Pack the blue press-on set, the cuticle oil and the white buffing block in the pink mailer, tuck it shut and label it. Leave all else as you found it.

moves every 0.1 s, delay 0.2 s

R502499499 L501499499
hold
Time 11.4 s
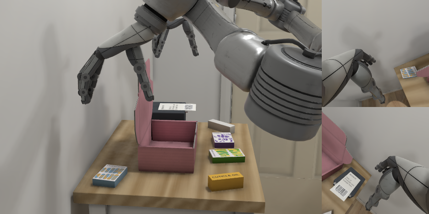C516 R513555595500600500400500494104t509490633i525612635m507613635r489613631e612529642 L479555462500600500600500506104t509510633i525388635m506387635r489387631e544536388

L501500499
Re500496500 Le499500500
hold
Re500495501 Le499497499
R502500500e500494501 Le499497499
Re500493501 Le500496499
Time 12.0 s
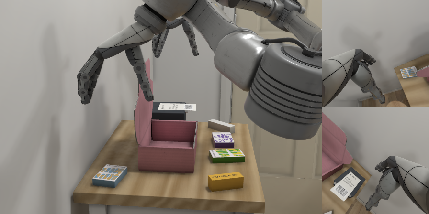C516 R513555595500600500400500494104t509490633i525612635m507613635r489613631e612529642 L479555462500600500600500506104t509510633i525388635m506387635r489387631e544535388

Re500494501 Le500497499
Re500493502 Le500495499
Re500491502 Le500494498
R502500499e500490502 Le500494498
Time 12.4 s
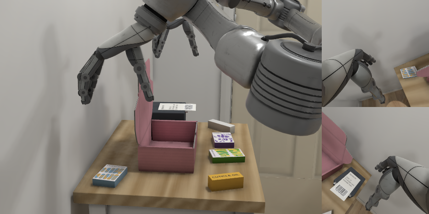C516 R513556595500600500400500494104t509490633i525612635m507613635r489613631e612528643 L479555462500600500600500506104t509510633i525388635m506387635r489387631e544533387

Re500490502 Le500494498
Re500489501 Le500494498
Re501489501 Le500494499
Re500489501 L501500499e500494499
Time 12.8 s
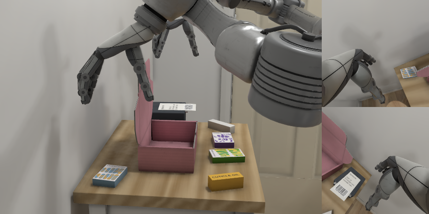C516 R513556595500600500400500494104t509490633i525612635m507613635r489613631e612525644 L479555462500600500600500506104t509510633i525388635m506387635r489387631e544530386

Re500487501 Le500493499
Re500487501 Le500492499
Re500487501 L502500499e501493499
Re500486501 Le501492499
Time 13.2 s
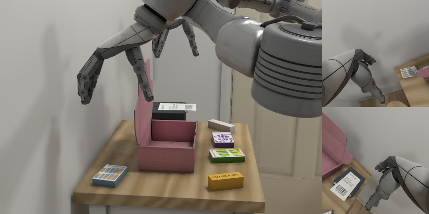C516 R513556595500600500400500494104t509490633i525612635m507613635r489613631e612522645 L479555462500600500600500506104t509510633i525388635m506387635r489387631e544527385

Re500486501 Le501491499
Re500487501 Le501491499
Re499487501 Le501492499
Re499488501 Le501492500
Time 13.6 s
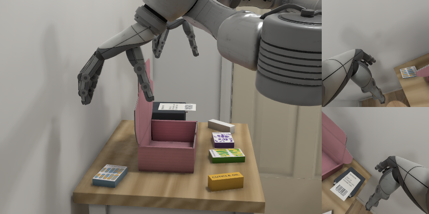C516 R513556595500600500400500494104t509490633i525612635m507613635r489613631e613517646 L479556462500600500600500506104t509510633i525388635m506387635r489387631e544523384

Re499490500 Le502491499
Re498491500 Le501491500
Re498493500 Le501492500
Re498495500 Le501494501
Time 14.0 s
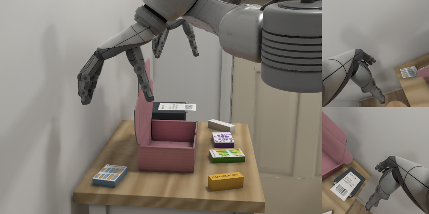C516 R513556595500600500400500494104t509490633i525612635m507613635r489613631e613512646 L479556462500600500600500506104t509510633i525388635m506387635r489387631e545519384

R501498499e498495500 Le501493501
Re498495500 Le501493501
Re498497499 Le501494501
Re499497499 L501498499e501493501
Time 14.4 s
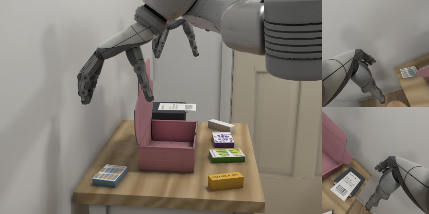C516 R513556595500600500400500494104t509490633i525612635m507613635r489613631e613509646 L479555462500600500600500506104t509510633i525388635m506387635r489387631e546516384

Re499497499 Le502493501
Re499497498 Le502492501
Re499498498 Le502492501
Re499499498 Le501494501
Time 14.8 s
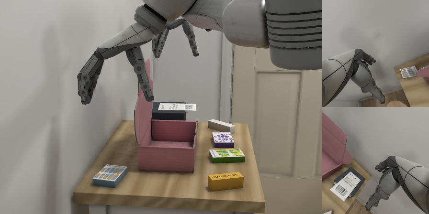C516 R513556595500600500400500494104t509490633i525612635m507613635r489613631e614507646 L479555462500600500600500506104t509510633i525388635m506387635r489387631e547513384

Re499499499 Le501495501
R501498500e498499499 L501498499e500496501
R501497500e498500499 Le500497501
Re498500499 Le500498502
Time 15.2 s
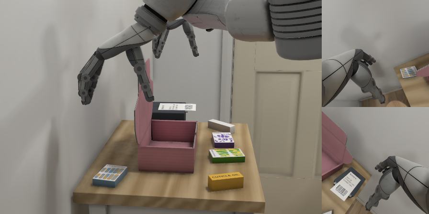C516 R513556595500600500400500494104t509490633i525612635m507613635r489613631e614505645 L479556462500600500600500506104t509510633i525388635m506387635r489387631e547510384

hold
hold
hold
hold
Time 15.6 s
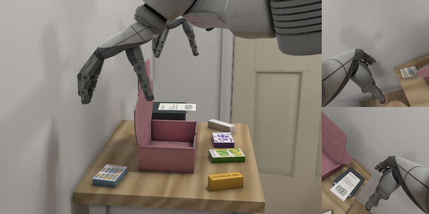C516 R513555595500600500400500494104t509490633i525612635m507613635r489613631e614505645 L479555462500600500600500506104t509510633i525388635m506387635r489387631e548509384

R515514491500493498500t500501500i500499500m500498500r500498500 L500504503500508501500t500498500i500502500m500502500r500502500
R528530482499485497500t501505501i500495501m500495500r500495500 L498511508499516502500t500497501i500502501m500501500
R535537478498482496500t501508501i500492501m500492500r500492500 L498514510498519502500t500491502i500505501m500504500r500502500
R535536479498482496500t502510500i500490500m500490500r500490500 L498513510499519502500t500499500i500501500m500501500
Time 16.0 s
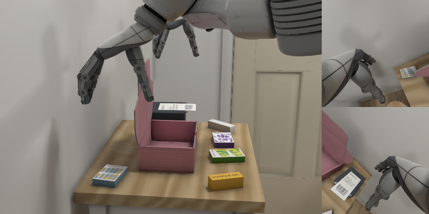C516 R515558594501600500400501490104t509490633i525612635m507612635r489613631e615505645 L479556462500600500600500502104t509509633i525388635m506388635r489387631e548509384

R534537480498482495500t502510500i500490500m500489500r500489500 L497514509499519502500t500501500
R534537479498481495500t502509500i500491499m500489500r500489500 L497514509499519503500i500498500e501501500
R534537478498481495500t502509500i500491500m500489500r500489500 L498514509499519503500
R534537478498482496500t502510500i500490500m500489500r500489500 L498513509499519502500t500501500
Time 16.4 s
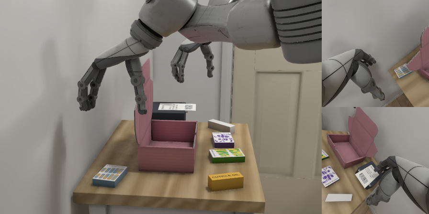C516 R529574586508600499407507464082t511502634i525600636m506601635r489601631e621508645 L477562467497600497597502474099t509506634i525391635m506390635r489389631e549511383

R534537479498482495500t500502500i500499500m500499500r500495500 L498514509499519502500
R531534481498483495500t500506500i500496500m500499500r500496500 L497513509499519502500
R520521487498490497500t500501500i500498500m500498500 L497514509499519502500
Rt501504500i500495500m500495500 L497514510499519502500
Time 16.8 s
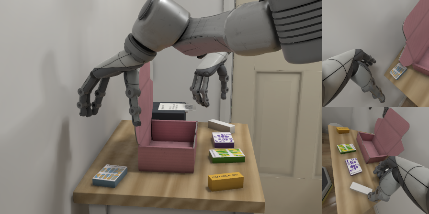C516 R544590577514599499420511440061t512512634i525590636m506589635r489588631e623512644 L476569471493600496586504448102t509508634i525390636m506390635r489389631e548511384

R502499499t500503500i500498500m500498500 L498513509499519502500
R501498500500500500500t500509499i500496499m500498499 L498513509499519502500
Rt500499500i500499500m500499500 L498513509499519502500
Rt500499500 L497513509499519502500
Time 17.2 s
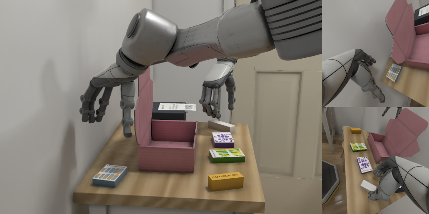C516 R549596573517599499426512433056t513515634i525587636m506587635r489587631e623514644 L474575475489599497568505427102t509508634i525390636m506390635r489389631e546510387

R501499499 L498513509499519502500e488484517
L498513510499519503500
L497513509498519503500
L497514509498519502500
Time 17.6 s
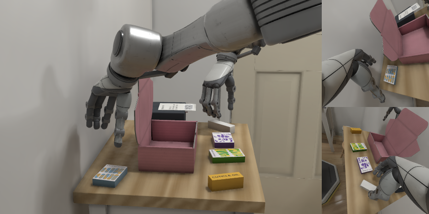C516 R549596574517599499427512433054t513516634i525586636m506586635r489587631e623514644 L472581480486599498544505410102t509508634i525390636m506390635r489389631e542505392

L497513508498519502500
L498513509498519502500
L499513510498520502500
L499513510498520502500
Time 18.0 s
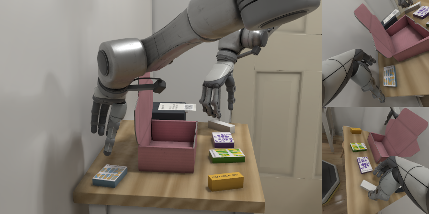C516 R549596574517599499427512433054t513516634i525586636m506586635r489587631e623514644 L470588484482598500518503402102t509508634i525390636m506390635r489389631e538503401

L498514509498519502500
L498513508498518502500
L499508505499512501500
hold
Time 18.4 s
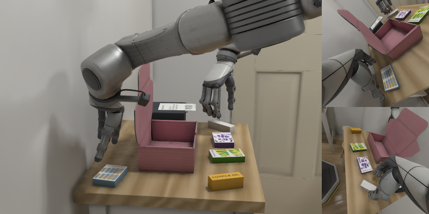C516 R549596573517599499427512433054t513516634i525586636m506586635r489587631e623514644 L469594488480598503490501401102t509508634i525390636m506390635r489389631e538512412

hold
hold
hold
hold
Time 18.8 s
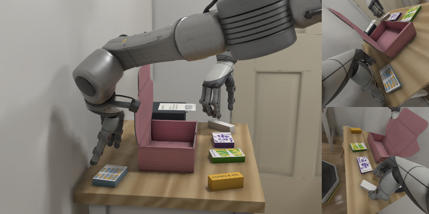C516 R549596574517599499427512433054t513516634i525586636m506586635r489587631e623514644 L468596490480598505479500402102t509508634i525390636m506390635r489389631e537515417

R501499499 L503498499
R502498499
L502498498
hold
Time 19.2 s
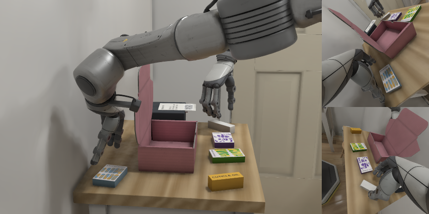C516 R549596573517599499427512433054t513516634i525586636m506586635r489587631e623514644 L469596490480598504479500402102t509508634i525390636m506390635r489389631e537515417

hold
R500512500t500501500i500498500m500498500r500498500 L502511500
R500523500t501505500i500495500m500495500r500495500 L503523500
R501524499i500495500m500495500r500495500 L503525500
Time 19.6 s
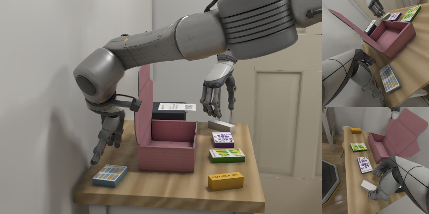C516 R549596573517599499427512433053t513516634i525586636m506586635r489587631e623514644 L468596490479598504479500402102t509508634i525390636m506390635r489389631e537515416

R501518499i500495500m500495500r500495500 L502518500
R502514499t501504500i500495500m500495500r500495500 L502514500
R502512499i500494500m500495500r500495500 L502511499
Rt501503500i500494500m500495500r500495500 L502506499
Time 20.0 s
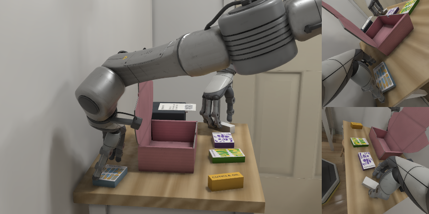C516 R549606574517598499427512433043t514521634i525580636m506580635r489581631e623521642 L469606490480598504479500402102t509508634i525390636m506390635r489389631e539521420

R501502499t501503500i500494500m500495500r500495500
Rt501504500i500494500m500495500r500495500 L501499499
Ri500494500m500495500r500495500
Rt501504500i500494500m500495500r500495500
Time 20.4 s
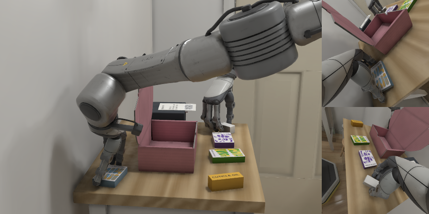C516 R549608574517599499427512433032t514524634i525572636m506573635r489575631e624524641 L469609490480598504479500402102t509508634i525390636m506390635r489389631e540524422

Rt501504500i500494500m500495500r500495500
Ri500494500m500495500r500495500
Rt500499500i500499499m500495500r500495500
Rt500504500i500497499m500499500r500494500
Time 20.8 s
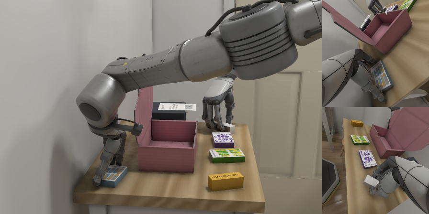C516 R549608574517599499427512433023t515528634i525566636m506568636r489568631e624524641 L469609490480598504479500402102t509508634i525390636m506390635r489389631e540524423

Rt501510498i499495498m500500499r500494500
R501496499t502516496i499493498m500499498r500498499 Li500499500m500502500r500502500
R501483499t502516496i499493498m500497498r500497499 Lt500497500i500502500m500505500r500505500
R501468499500499500500t501514497r500496498 Li500502500m500505500r500505500
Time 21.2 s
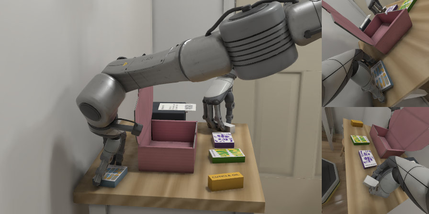C516 R549608574517599499427512433022t515527634i525565636m506566635r489564632e624524641 L469609490480598504479500402102t509508634i525390636m506390635r489389631e540524423

R500459496500498500500t501513497i499492497r500496499 Lt501496500m500505500r500505500
R498459489500496500500t501513497 Lt501496500m500505500r500505500
R494466476500491500500t501513497 Lt501496500m500505500r500505500
R490473464500486500500t501513497i499492498m500498499 Lt501496500i500491498m500505500r500505500
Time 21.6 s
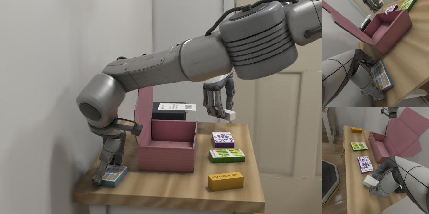C516 R548595573517599499428512432021t515528634i525565636m506566635r489565632e622516643 L469609490480598504479500402092t510504634i524397637m506396635r489395631e540524423

R483479458500482499500t501513497 Lt501496500m500505500r500505500
R477485457500482499500t501513497 Lt501496500m500505500r500505500
R468491461500483500500t501513497 Lt500498500i500497499m500501500r500498500
R461496466500485500500t501513497 L502495499t500493501i500502501m500502500e498495502
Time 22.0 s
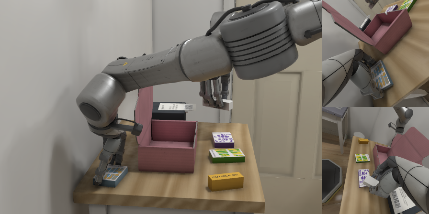C516 R543585558517598503444513418021t515528634i525565636m506566635r489565632e609515642 L469609490480598504479500402088t510500634i524391636m506401635r489402631e540524423

R457499470499486500500t501513497r500496498 L502481497t500487501i500505501m500503500e497486491
R456501473499487500500t501513497 L503467492t500487501m500504500e496479479
R459507475500489501500t501513497 L506465477500499500500t500489501i500504501m500507500r500501500e499479465
R464513478500491501500t501513497r500497499 L510472462500498500500t499491500m500510500e504482456
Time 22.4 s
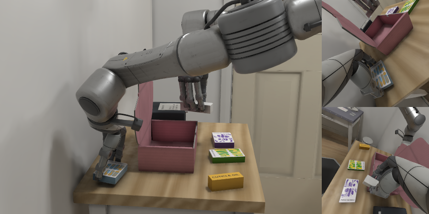C516 R526584545517598507463512408021t515528634i525565636m507566635r489564632e586525632 L469604489479598504479500402084t511496634i524394637m506399635r489399631e539521420

R478524486500494501500t501513497 L514480452501498500500t499492500e510486451
R491532494t501513497 L519485450501498500500t499492500e514488451
R499537499t501513497 L531489459500497499500t499491500
R502536501t501513497m500498500 L542491472500496499500t499490500m500509499
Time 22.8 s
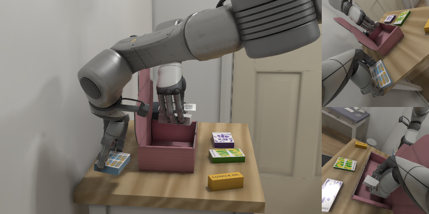C516 R512592538516598509475512404021t515528634i525565636m506566635r489565632e571531620 L473594474479598504482500402082t511496634i524397637m506399636r489400631e540512401

R502529501t501513497 L549494493500496499500t499490500
R501520500t501513497 L546495509t499490500e508486482
R501510500t501513497 L530497511500499500500t499490500
Rt501513497 L511499505t499490500r500501500
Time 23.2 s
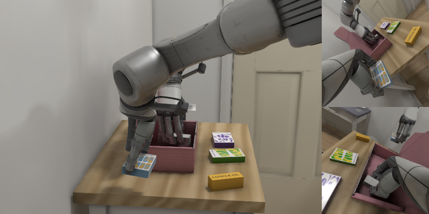C516 R512606537515598508474512404021t515528634i525565636m507566635r489565632e573538616 L490590465479598503487500401082t511496634i524397637m506399635r489400631e548505381

Rt501513497 Lt499490500
Rt501513497 Lt499490500
Rt501513497 L501499499500500499500t499490500
Rt501513497 Lt498490500i500501500
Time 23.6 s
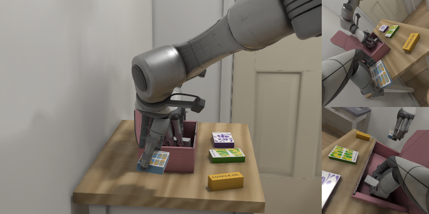C516 R512607538515599508474512404021t515528634i525565636m507566635r489565632e573539616 L495590467479598502488500401082t511496634i524397637m506399635r489401631e549503379

Rt500507499i499496499m500499500r500498499 Lt498490500
Rt500499500i500499500m500499500r500499500 Lt498490500
Ri500501500m500501500r500501500 Lt498490500m500510500
L502499500t498490500
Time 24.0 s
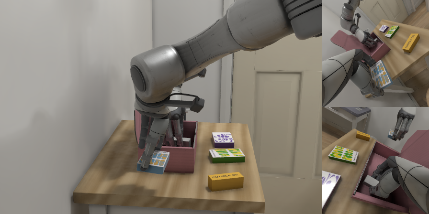C516 R512607538515599508474512404022t515528634i525565636m507566635r489565632e573539616 L495590467479598502488500401081t511496634i524397637m506399635r489401631e549503380

Rt500500499i500502500m500502500r500502500 Lt498490500
Ri500502500m500502500r500502500 Lt498490500
Rt499496500i500505500m500505500r500505500 Lt498490500
Ri500508499m500508500r500508500 Lt498490500
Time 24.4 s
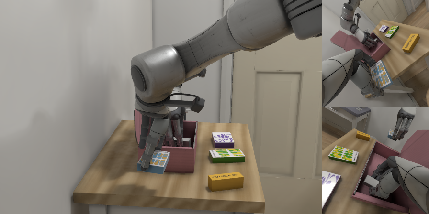C516 R512607538515599508474512404025t515526634i525567636m507567635r489566632e573539616 L495590467479598502488500401081t511496634i524397637m506399635r489401631e549503380

Rt500498501r500508499 Lt498490500
Rt500501500 Lt498490500m501509500
Rt500503500m500501500 Lt498490500
Lt498490500
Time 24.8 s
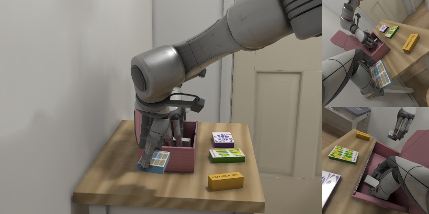C516 R512608538515599508474512404035t514523634i525574635m507575635r489575631e573539616 L495590467479598502488500401081t511496634i524397637m506399635r489401631e549503380

R501490499t500502500 Lt498490500
R501474499 Lt498490500
R501461500 L505498511t498490500
R501457500 L511497532t498490500
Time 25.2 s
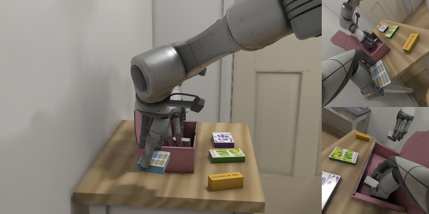C516 R512605537515599508474512404033t514526634i525575635m507575635r489576631e573539616 L495590467479598502488500401081t511496634i524397637m507399635r489401631e549503380

R501457501500501500500 L515496549t498490500
R503457503499503500500 L515496555t498490500
R505459508497507502500 L514496554t498490500
R509464513495512504500 L514496554t498490500
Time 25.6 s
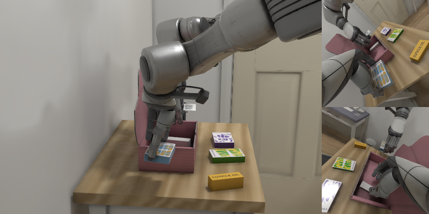C516 R513587538514599508473512404033t515526634i525575635m507575635r489576631e571531620 L499589482480598502488500401081t511496634i524397637m507399636r489401631e546504385

R512470518495516505500 L515497553t498490500
R513474519494517505500 L515497553501500501500t498490500e490514538
R512477518494518505500e536492520 L513505545t498490500e493516536
R511479518494518505500 L509519532t498490500e498521529
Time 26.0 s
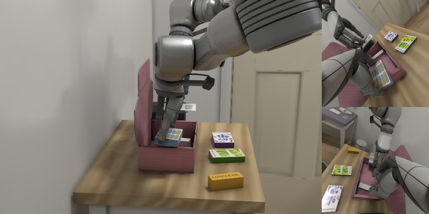C516 R516573544509600500455504411033t515526634i525575635m507575635r489576631e579523629 L504588505480598502488499401081t511496634i524397637m507399636r489401631e540510400

R510480518494518505500 L505532516t498490500m499510499
R508481518494518505500 L503538505t498490500
R506481518494518505500 L501534500t498490500
R504482519494518506500 L501527498t498490500m500509500
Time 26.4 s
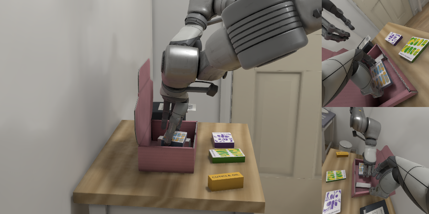C516 R519564551500599490434492425033t515526634i525575635m507575635r489576631e595519637 L507598517479598502488500401081t511496634i524397637m507399635r489401631e539518412

R502483520494517506500 L501516498t498490500
R500484520494517506500 L501507498t498489500
R497485520495518505500 Lt498490500
R495486519495518505500 Lt498490500
